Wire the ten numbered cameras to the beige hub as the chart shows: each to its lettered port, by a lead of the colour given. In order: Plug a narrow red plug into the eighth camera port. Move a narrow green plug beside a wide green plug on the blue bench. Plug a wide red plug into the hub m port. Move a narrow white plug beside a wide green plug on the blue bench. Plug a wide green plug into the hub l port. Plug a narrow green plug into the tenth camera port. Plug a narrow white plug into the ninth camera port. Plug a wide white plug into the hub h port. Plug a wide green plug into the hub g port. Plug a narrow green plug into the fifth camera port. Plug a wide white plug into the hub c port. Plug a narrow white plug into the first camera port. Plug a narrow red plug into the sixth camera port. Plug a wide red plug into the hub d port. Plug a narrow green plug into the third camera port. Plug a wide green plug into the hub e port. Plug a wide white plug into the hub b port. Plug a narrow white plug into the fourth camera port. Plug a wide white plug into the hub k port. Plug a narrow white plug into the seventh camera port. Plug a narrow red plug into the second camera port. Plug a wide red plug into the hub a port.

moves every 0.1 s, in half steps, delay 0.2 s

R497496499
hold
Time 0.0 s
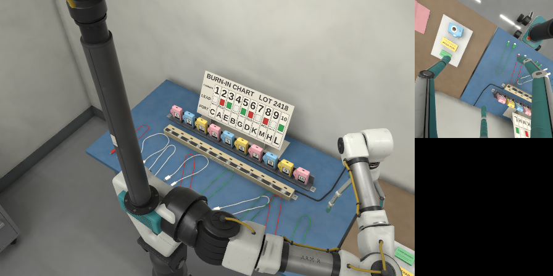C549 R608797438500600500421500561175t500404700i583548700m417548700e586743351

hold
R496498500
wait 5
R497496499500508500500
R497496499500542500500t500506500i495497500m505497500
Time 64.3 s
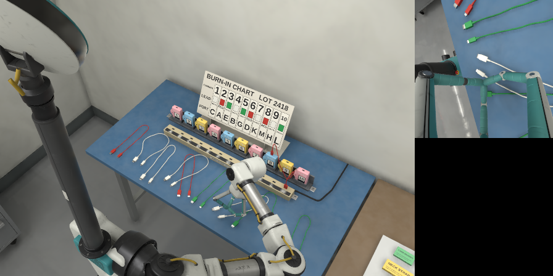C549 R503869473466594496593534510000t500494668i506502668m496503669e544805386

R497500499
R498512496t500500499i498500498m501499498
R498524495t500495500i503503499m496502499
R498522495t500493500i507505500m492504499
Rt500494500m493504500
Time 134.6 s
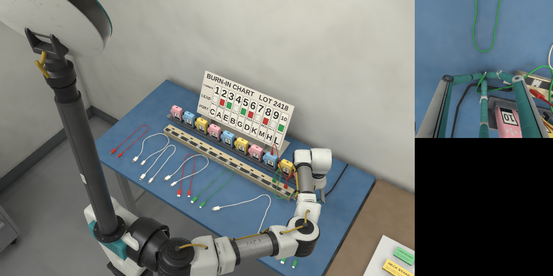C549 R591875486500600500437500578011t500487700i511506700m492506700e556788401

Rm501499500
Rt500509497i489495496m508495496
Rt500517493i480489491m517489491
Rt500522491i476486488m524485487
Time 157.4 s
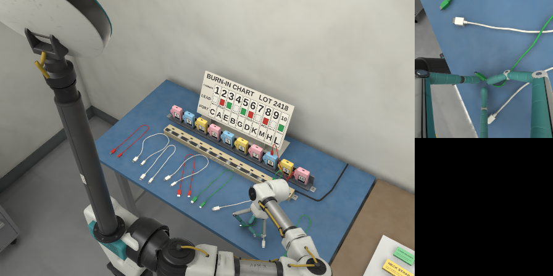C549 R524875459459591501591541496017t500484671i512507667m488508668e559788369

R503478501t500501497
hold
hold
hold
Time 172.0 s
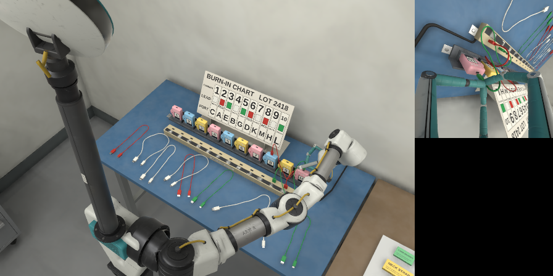C549 R584850514454579542435439545000t500498665i507503668m493503668e548785421

hold
hold
R494498496
R491492495
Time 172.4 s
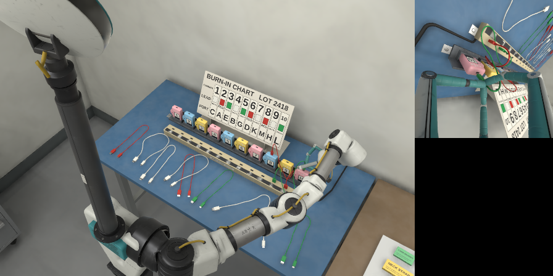C549 R584851514455579542435439545000t500498665i507503668m493503667e548785422

R492492497
R494492496502500499500
R494494496
R494498496
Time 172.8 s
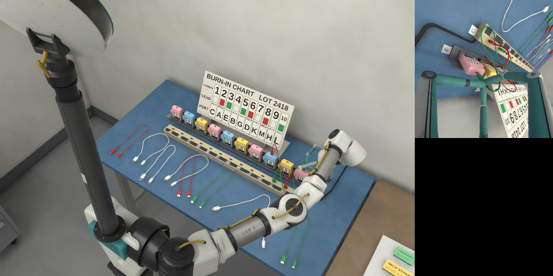C549 R584850514454579541435439545000t500498665i507503668m493503668e548785421

R494502496
R494504496
R492506497
hold
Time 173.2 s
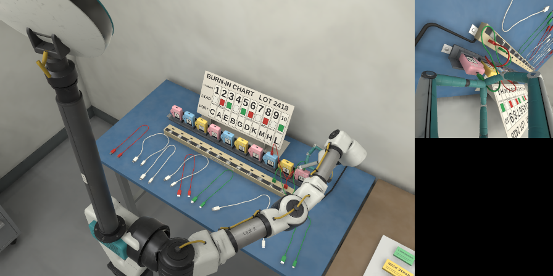C549 R584850514455579542435439545000t500498665i507503668m493503668e548785420

R494504496
hold
hold
hold
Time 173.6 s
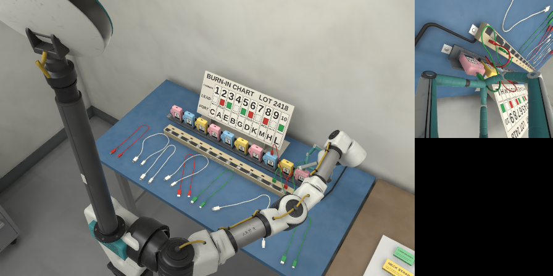C549 R584851514455579542435439545000t500498665i507503668m493503668e548785421

R494508496
R494514496
R494520496
R494524496
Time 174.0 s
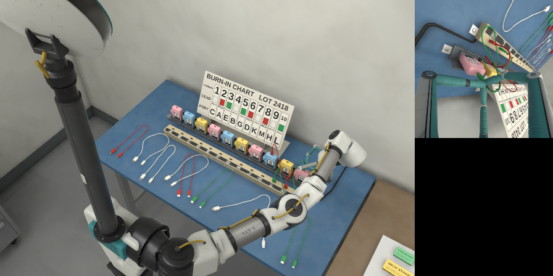C549 R584851514455579542435439545000t500498664i507504668m493504667e548785421

R494526496
R494526496
R495524493
hold
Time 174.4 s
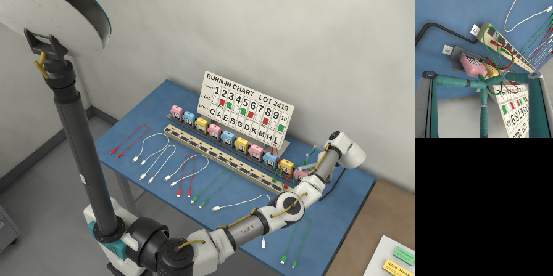C549 R584854514455579542435439545000t500500663i507506667m492505668e546785424

R493514494
hold
hold
R492504497t500501500i491493495m510494494
R492496497t500495502i497496497m504497496
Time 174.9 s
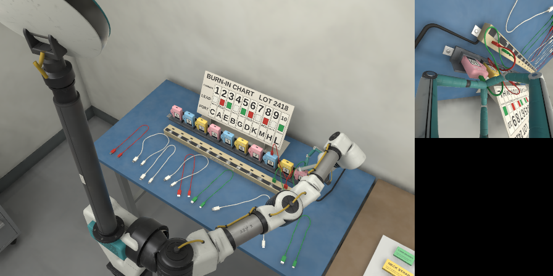C549 R584854514455579542435439545000t500500663i507506667m492505668e546785424

R491494495t500488504i503500500m498501499
Rt500487505i506502501m495503500
R493496494t500486505m495505501
R496494495m497503501
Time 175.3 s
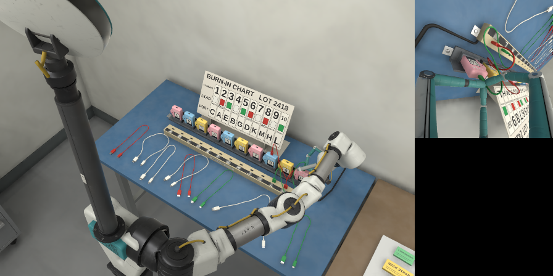C549 R584854513455579542435439545011t500488667i511506667m489506667e548786422

R500482491t500499500m499501500
R506470484
R517452473
R524438465e495454513
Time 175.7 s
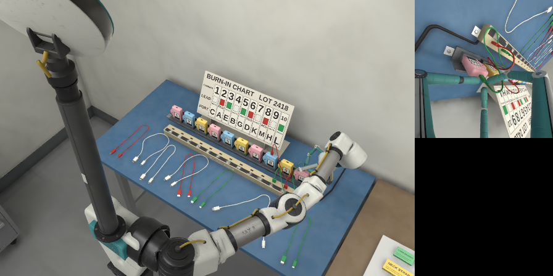C549 R586852513455579542435439545017t500485668i513507668m487508668e548785422

R518442466498504496500e523464468
R494466466492508497500e538486418
R473490464488512499500e545502397
R467498464489514500500
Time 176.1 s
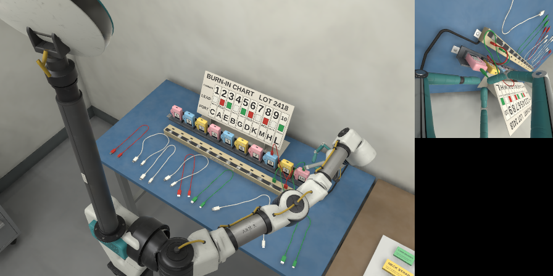C549 R590843508457580542435440547016t500485668i513507668m487508667e552779415

R469494470489514500500
R463492461484520498500
R457490451477526497500
R447490440474530496500
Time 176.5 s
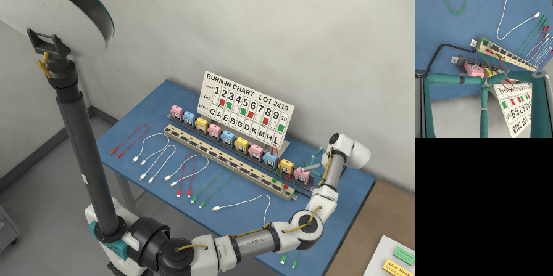C549 R584843500462584538441446560016t500485668i513507668m487508667e557779399

R446492436472532497500
R443496435472534497500e508482429
R444498437472534497500e506480443
R444500437472534497500
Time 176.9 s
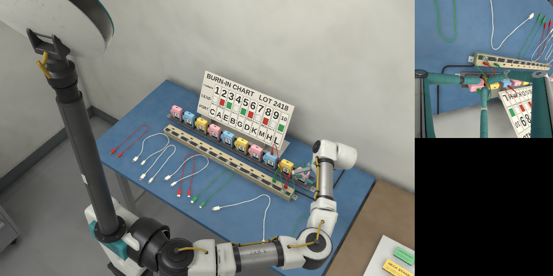C549 R576843489472591530454459579016t500485668i513507668m487508667e560777383

R445502439470532496500
R447506438470532496500
R445506439470532496500
R445510439472534497500
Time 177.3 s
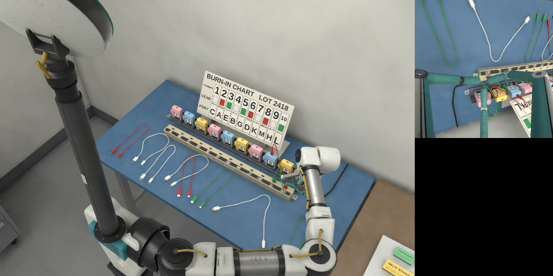C549 R567844477480596518471476593016t500485668i513507668m487508667e560774374

R446512441472534497500
R446518441471534498500
R445522444470534496500e499494494
R445526445470534496500
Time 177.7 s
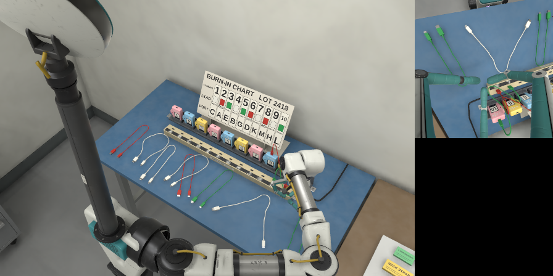C549 R559846466484598507489491599016t500485668i513507668m487508667e560774370

R446528447472534495500
R449534448472532495500
R452538451472532495500
R456546454470532496500
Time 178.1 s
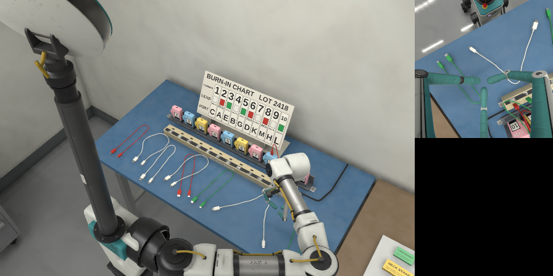C549 R550852456487599493510509599016t500485668i513507668m487508667e560773369

R458552459471534498500
R463558466471534498500
R468564472472532495500
R479566481479524496500e499524529
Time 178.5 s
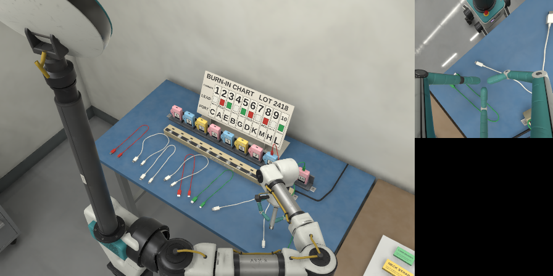C549 R542863446486596476533528590016t500485668i513507668m487508667e560776373

R486562489488516497500e499520522
R493542494
hold
hold
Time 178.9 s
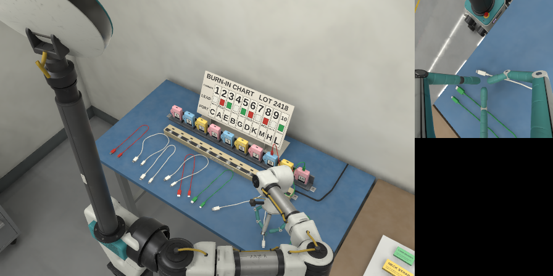C549 R540873444485594469542534584016t500485668i513507668m487508667e560780378

hold
R497498499
hold
hold
R498498501
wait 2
R498498501
hold
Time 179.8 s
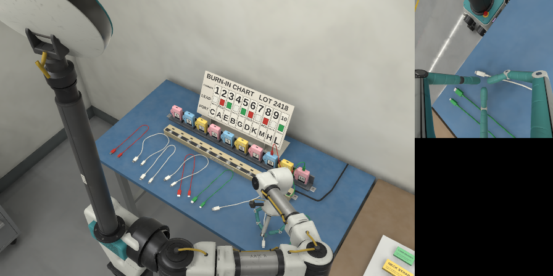C549 R540873444485594470542534584016t500485668i513507668m487508667e560780378

hold
R496498502500488500500
R495498502500474500500
R493498503498466501500
R493498505500464500500
R493498505499464498500
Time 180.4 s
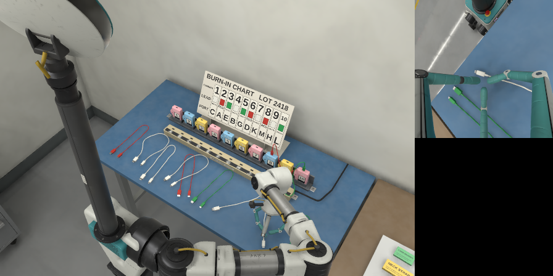C549 R540873445488594468531534589016t500485668i513507668m487508667e560781380

R493498505499466498500
R493498503500476500500
R495496502500488500500
hold
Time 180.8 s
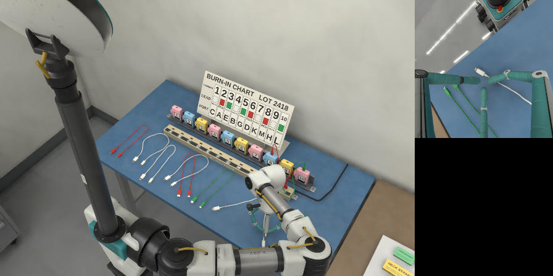C549 R540873445495594466513534593016t500485668i513507668m487508667e560781383

hold
hold
Rt500502502
hold
Rt500496503
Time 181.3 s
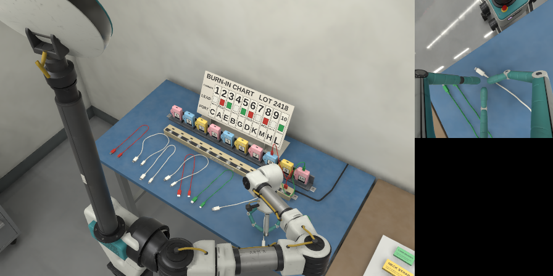C549 R540873445496594466511534593016t500486669i513507668m487508667e560781383

Rt500492504
Rt500492504
Rt500492503
Rt500492503
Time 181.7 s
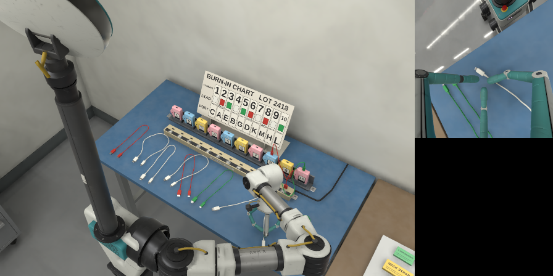C549 R540873445496594466511534593020t500479673i513507668m487508667e560781383

Rt500491503
Rt500491503
Rt500491502
R497498499t500492502
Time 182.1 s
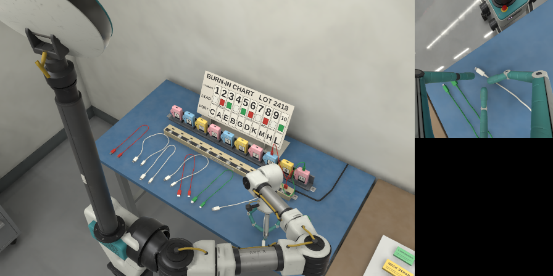C549 R540873445496594466511534593029t500466678i513507668m487508667e560781383

Rt500494502
Rt500496502
R497504497t500497502
R493530484500498500500t500497502
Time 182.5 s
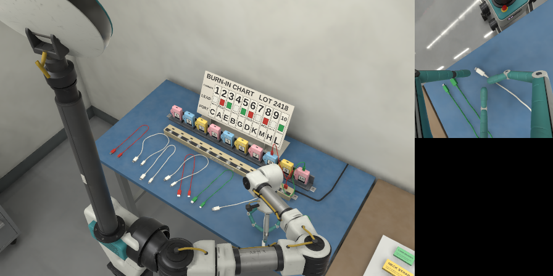C549 R540873445496594466511534593034t500459680i513507668m487508667e560781383

R490554472500496500500t500497502
R491556474t500496502
R494538485t500496502e499512494
Rt500496502
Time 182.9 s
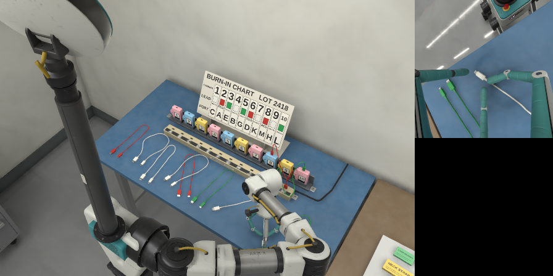C549 R539882441496594466510535593037t500454683i513507668m487508667e560785381

R497504499t500496502
Rt500496502
Rt500496502
Rt500496502
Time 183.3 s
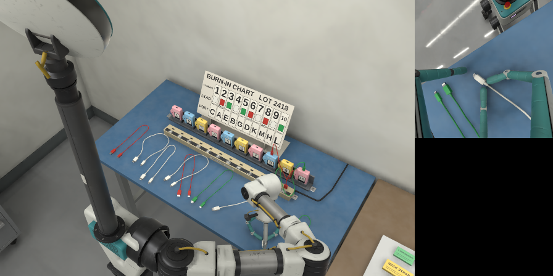C549 R539883441496594466510534594041t500448686i513506667m487507667e560785381

Rt500517493i498500501m502500501
R497500499t500521486i496499501m504498501
R498500501t500517486
Rt500508489i496498501m504498501
R498500501t500505494i496498500m504498500
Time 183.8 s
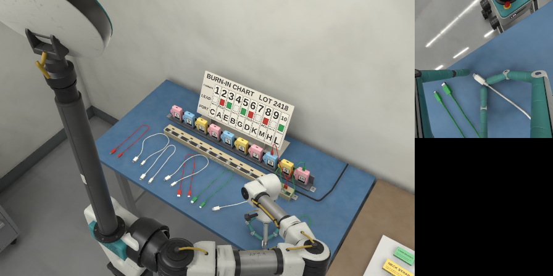C549 R539883442496594466510534594025t500466676i510505667m490505667e560785381

R496500502t500505497i496498501m504498501
R496502502i500501500m500501500
R496502502t500505500
R498500501t500505500i500502500m500502500
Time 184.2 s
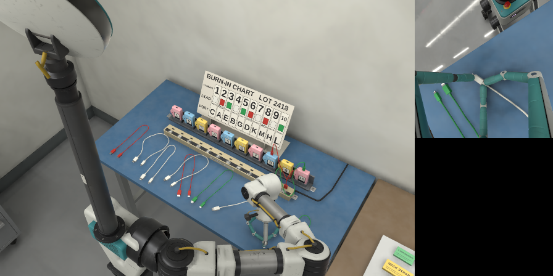C549 R539883442497594466510534594015t500473668i507502668m493502668e560785381

R499496503t500505500
R499488503t500505500
R497478503t500505500
R496466502t500505500
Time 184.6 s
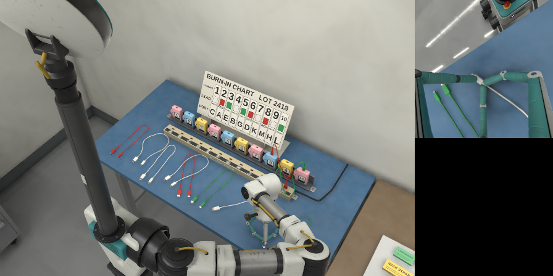C549 R539883442496594466510534594012t500479668i507503667m492503667e560785382

R497456503t500505500
R497448508t500505500
R499446513t500505500
R500450515t500505500
